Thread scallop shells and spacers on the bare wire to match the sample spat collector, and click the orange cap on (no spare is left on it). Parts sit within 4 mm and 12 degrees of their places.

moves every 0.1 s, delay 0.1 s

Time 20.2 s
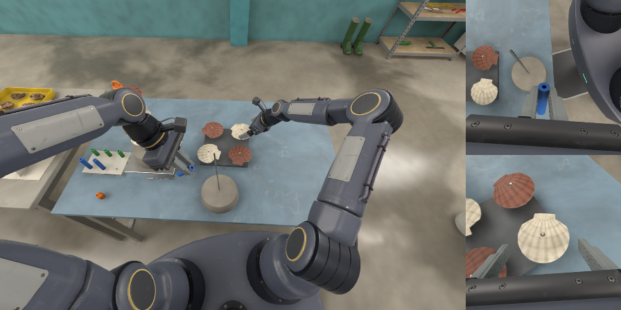C557 R520675407448579533553500585110e585582334 L474619322545589492482500402016e414538261

L511465506498493481500
L511466507499493481500
L511468508499493481500
L513469509499493481500
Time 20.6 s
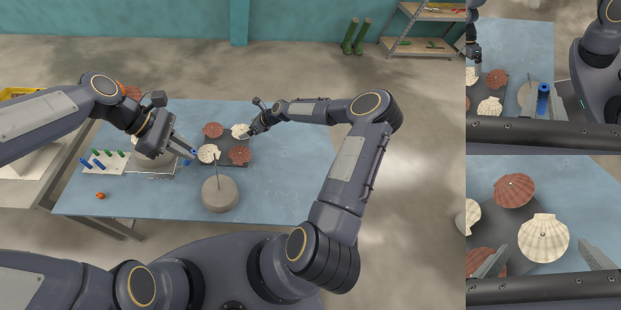C557 R520675407448579533553500585110e585582334 L478605325568573495492500400016e414538257

L515474509500494481500
L517480510500494481500
L520492510500494481500
L521505510501494484500
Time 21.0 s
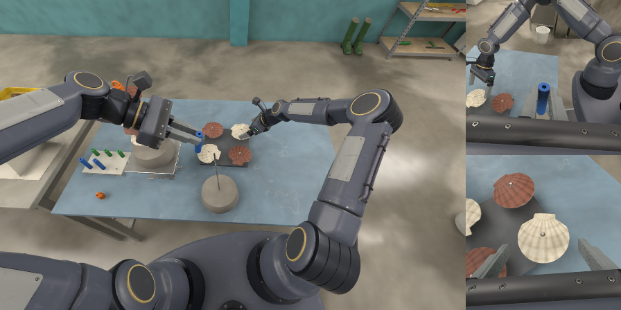C557 R520675407448579533553500585110e585582334 L484594329585552501502500400016e412539257

L515515506501495489500
L507518502
L502512499
L501505499500500500500
